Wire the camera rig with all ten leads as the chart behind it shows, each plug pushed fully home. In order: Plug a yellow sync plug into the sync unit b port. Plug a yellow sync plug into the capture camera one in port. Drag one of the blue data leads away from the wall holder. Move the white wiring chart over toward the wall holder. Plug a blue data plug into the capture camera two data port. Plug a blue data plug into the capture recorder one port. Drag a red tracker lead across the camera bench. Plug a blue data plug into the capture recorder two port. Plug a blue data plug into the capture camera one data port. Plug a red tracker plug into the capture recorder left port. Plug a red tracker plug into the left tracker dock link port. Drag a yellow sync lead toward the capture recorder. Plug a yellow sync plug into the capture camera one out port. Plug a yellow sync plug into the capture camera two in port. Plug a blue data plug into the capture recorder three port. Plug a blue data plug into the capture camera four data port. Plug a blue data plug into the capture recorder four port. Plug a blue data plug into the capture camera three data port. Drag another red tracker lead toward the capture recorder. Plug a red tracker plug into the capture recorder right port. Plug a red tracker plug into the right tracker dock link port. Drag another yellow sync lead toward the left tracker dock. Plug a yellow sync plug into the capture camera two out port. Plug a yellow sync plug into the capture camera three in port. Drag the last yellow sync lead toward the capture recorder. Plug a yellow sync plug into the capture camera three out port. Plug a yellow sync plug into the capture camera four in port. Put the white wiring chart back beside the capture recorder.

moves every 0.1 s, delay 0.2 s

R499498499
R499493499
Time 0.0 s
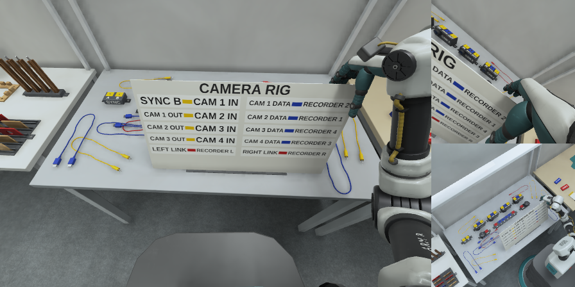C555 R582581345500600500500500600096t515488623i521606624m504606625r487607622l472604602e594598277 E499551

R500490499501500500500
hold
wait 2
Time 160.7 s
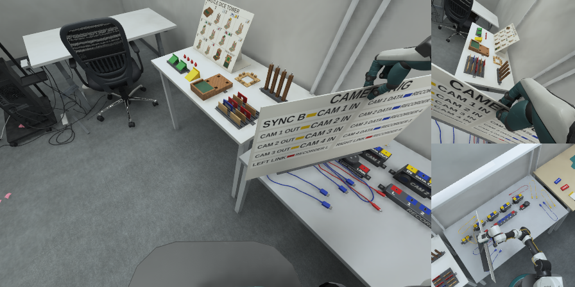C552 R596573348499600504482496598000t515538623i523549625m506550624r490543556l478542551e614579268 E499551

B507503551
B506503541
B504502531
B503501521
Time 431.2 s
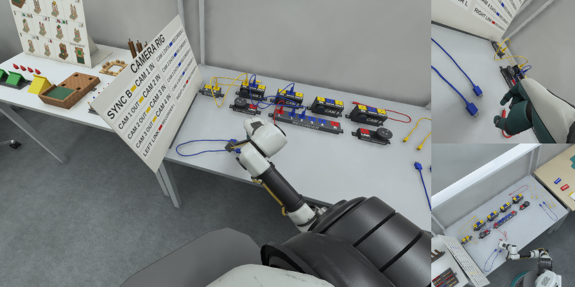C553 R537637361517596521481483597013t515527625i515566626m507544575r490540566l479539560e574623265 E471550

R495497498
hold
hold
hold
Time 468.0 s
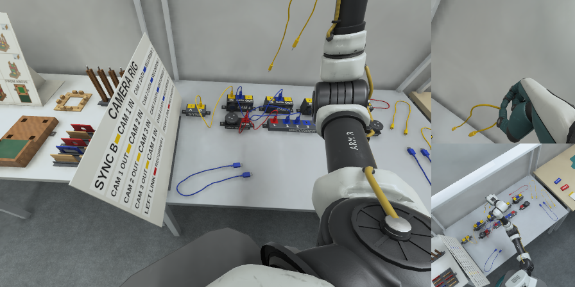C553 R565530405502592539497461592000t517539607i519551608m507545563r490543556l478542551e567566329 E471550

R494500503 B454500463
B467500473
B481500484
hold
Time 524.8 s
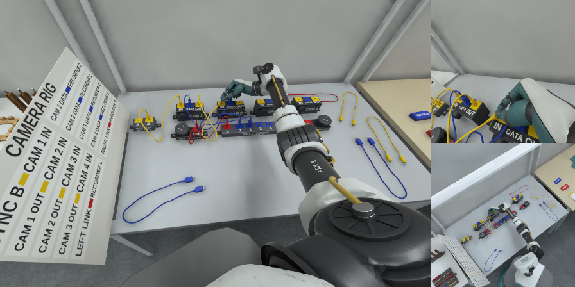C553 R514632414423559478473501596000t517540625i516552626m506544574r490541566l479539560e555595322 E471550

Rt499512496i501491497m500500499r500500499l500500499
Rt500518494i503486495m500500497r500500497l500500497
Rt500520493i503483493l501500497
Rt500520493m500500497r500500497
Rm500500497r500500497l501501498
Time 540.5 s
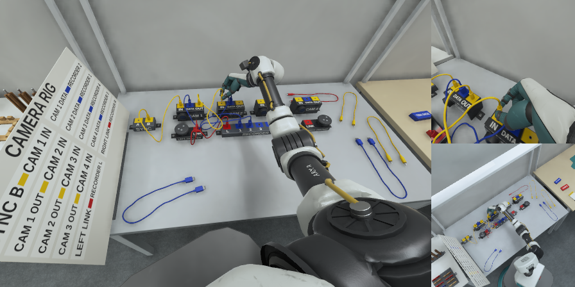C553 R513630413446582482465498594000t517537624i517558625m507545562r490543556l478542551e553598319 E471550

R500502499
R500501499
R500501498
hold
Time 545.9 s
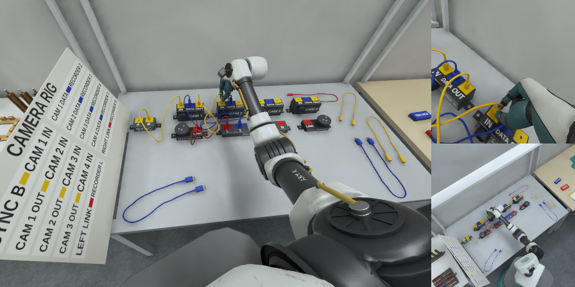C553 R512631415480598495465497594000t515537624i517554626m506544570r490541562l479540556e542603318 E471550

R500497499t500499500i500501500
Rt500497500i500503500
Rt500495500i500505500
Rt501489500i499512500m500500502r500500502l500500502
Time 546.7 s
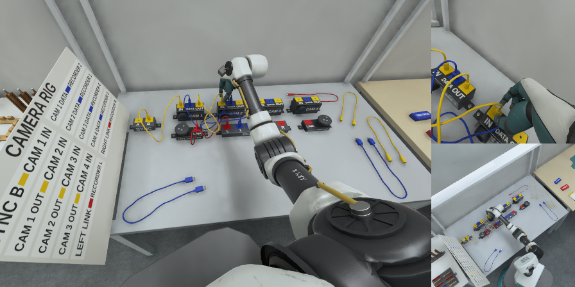C553 R513631414480598493465500594013t515527624i516567626m506544571r490541564l479540558e542603318 E471550

R500480499
R504466495500500498500t500498500m500500501r500500501
R511455489501502495500
R523454479502504490500
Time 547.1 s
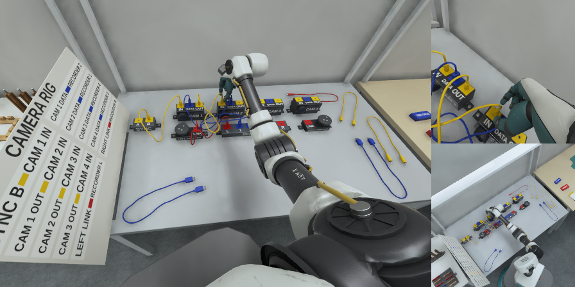C553 R513627414481598493465500594017t515525624i515568626m506544574r490541565l478539559e542601319 E471550

R535458469503505486500
R545467461504505482500
R550477458505505481500
R552487456505504480500
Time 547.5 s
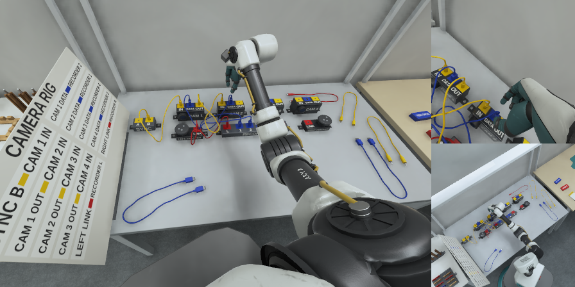C553 R523611406494600497470501595017t515525624i515569626m506544574r490541566l478539559e551603316 E471550

R553494456505503480500
R550503458505502481500
R543513463505500482500
R536522467504499484500
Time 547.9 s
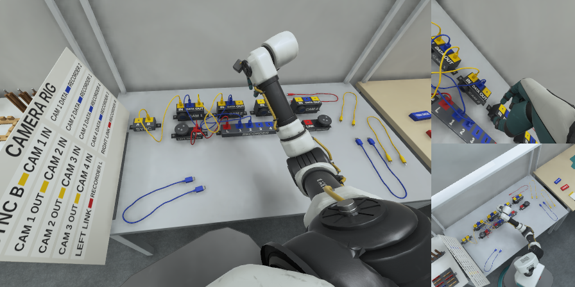C553 R544607390520598504476501597017t515525624i515569626m506544574r490541566l478539559e575604305 E471550

R531533471504498485500
R528543473504497485500
R526549475504496485500
R524548478504496487500
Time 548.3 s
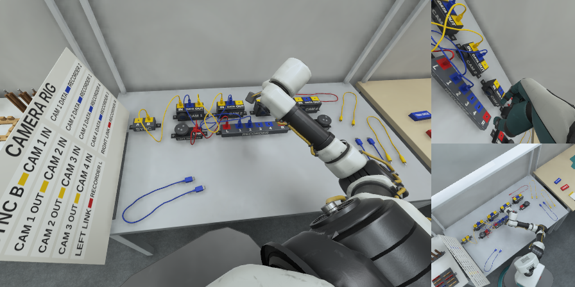C553 R558616378540591511475500597017t515525624i515569626m506544574r490541566l478539559e598593290 E471550

R521541481503496489500
R516531485502497492500
R509519491501498495500
R503508496501499498500
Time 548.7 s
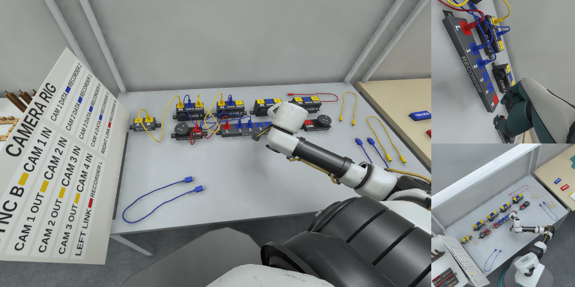C553 R568633370554583517470500595017t515525624i515569626m506544574r490541566l478539559e604592279 E471550

hold
hold
hold
hold
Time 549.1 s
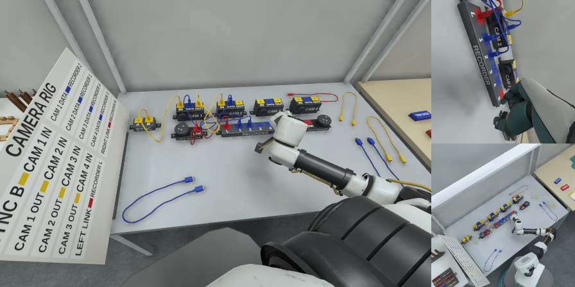C553 R570637369556581519468500595017t515525624i515569626m506544574r490541566l478539559e604593277 E471550

hold
R498499501
hold
R498499501
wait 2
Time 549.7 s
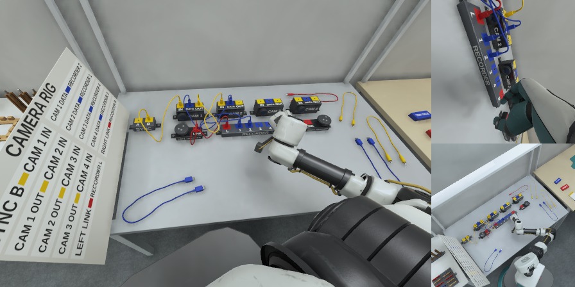C553 R570637369556581519468500595017t515525624i515569626m506544574r490541566l478539559e603595277 E471550

hold
B500503500
B499511500
B499521500
B498532500
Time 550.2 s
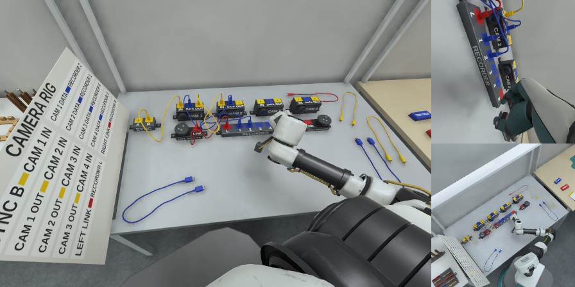C553 R569637369556581519469500595017t515525624i515569626m506544574r490541566l478539559e602595276 E471550

B497541500
B497550501
B497557501
B496563501
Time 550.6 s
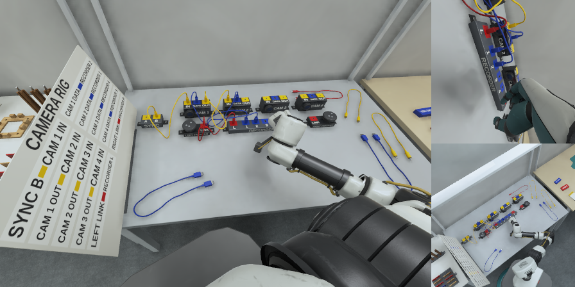C553 R569637369556581519468500595017t515525624i515569626m506544574r490541566l478539559e600595275 E471550

B495567500
B495571500
B496572500
B496572501
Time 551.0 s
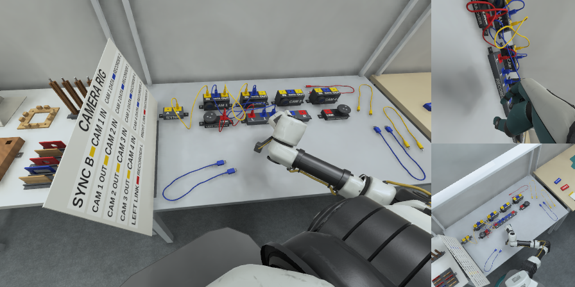C553 R569637369556581519469500595017t515525624i515569626m506544574r490541566l478539559e600595274 E471550

B495570501
B495567501
B496562500
B497556500
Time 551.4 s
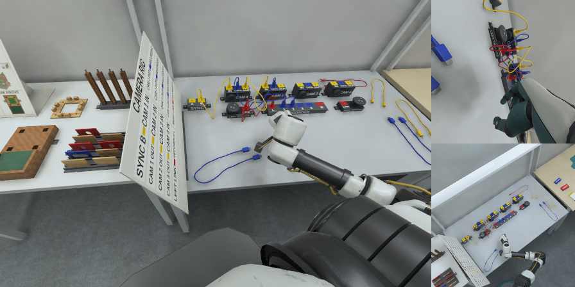C553 R570637369556581519469500595017t515525624i515569626m506544574r490541566l478539559e604595277 E471550

B497548500
B497541501
B498531501
B499521500
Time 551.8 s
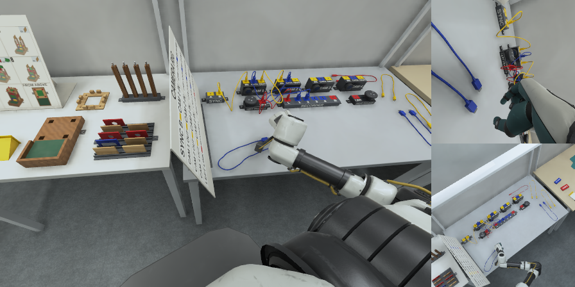C553 R570637370556581519469500595017t515525624i515569626m506544574r490541566l478539559e603595276 E471550

B499510500
hold
hold
hold
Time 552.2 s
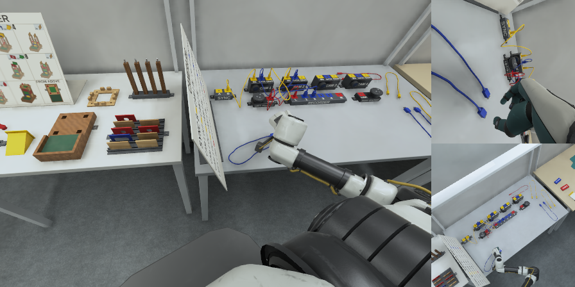C553 R571637370556581519469500595017t515525624i515569626m506544574r490541566l478539559e605595277 E471550

hold
hold
hold
hold
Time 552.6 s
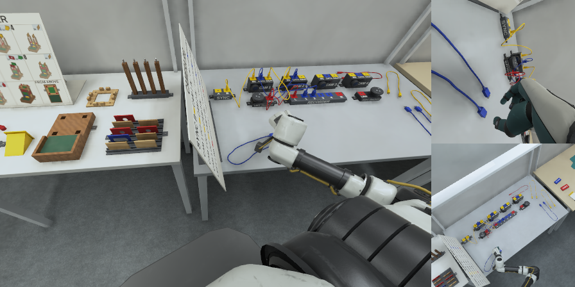C553 R569637369556581519468500595017t515525624i515569626m506544574r490541566l478539559e603595276 E471550

hold
R506503501
R512506501500501500500
R511505501
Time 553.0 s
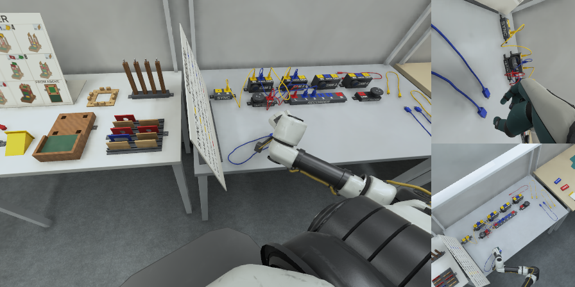C553 R570637369556581519469500595017t515525624i515569626m506544574r490541566l478539559e603595277 E471550

hold
hold
hold
R500503500502500495500
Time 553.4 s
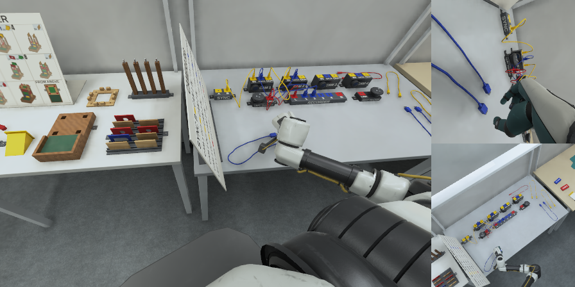C553 R573639370556581518469500595017t515525624i515569626m506544574r490541566l478539559e607588278 E471550

R500508500503500491500
R498513499504500488500
R497513499505499486500
R498514499505499485500
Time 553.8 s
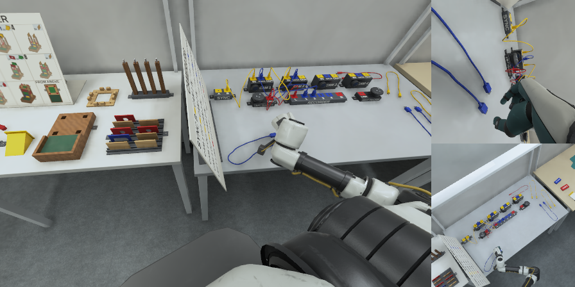C553 R574641370561576520469500595017t515525624i515569626m506544574r490541566l478539559e597604272 E471550

R499515499505499485500
R499515499504500488500
R499516499
R499515499
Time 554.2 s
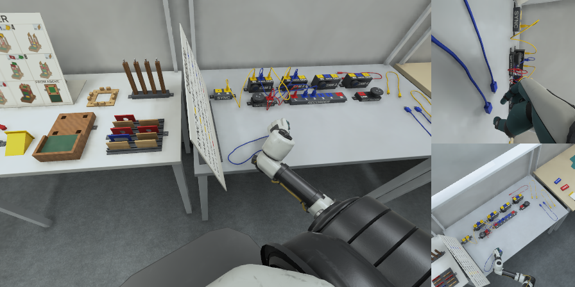C553 R574646370574562525468500595017t515525624i515569626m506544574r490541566l478539559e583618265 E471550

R499512500
R499507500
hold
hold
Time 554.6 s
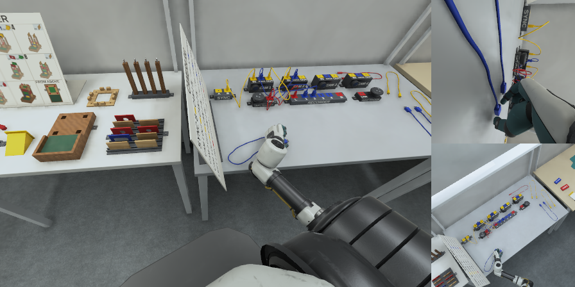C553 R574652370576559525469500595017t515525624i515569626m506544574r490541566l478539559e580621264 E471550

hold
R500499499
Rt500505500i500495500
hold
Rt500505500i500494500
Rt500504500i500494500
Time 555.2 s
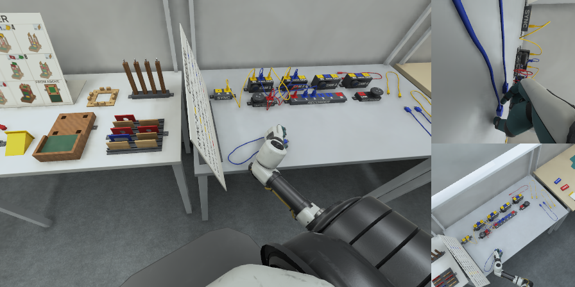C553 R574652370576559525469500595014t515527624i515567626m506544574r490541566l478539559e580621264 E471550

Ri501493500
Rt500504500i501493499
Rt500504500i501492499
Rt501505499i501493498
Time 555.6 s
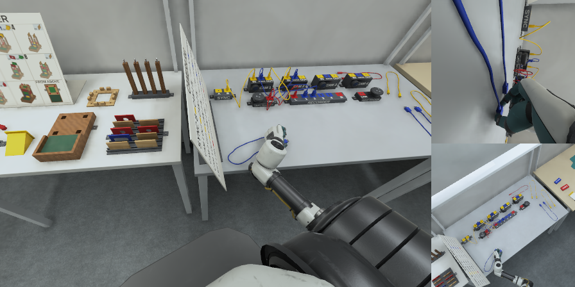C553 R574652370576559525469500595007t515531624i515562626m506544574r490541566l478539559e580621264 E471550

Rt501511496i502487495m500500497r500500497l500500498
Rt502517494i503481493l501500497
Ri503482493m500500497r500500497
Rt502517494i503482493m500500497r500500497l501501497
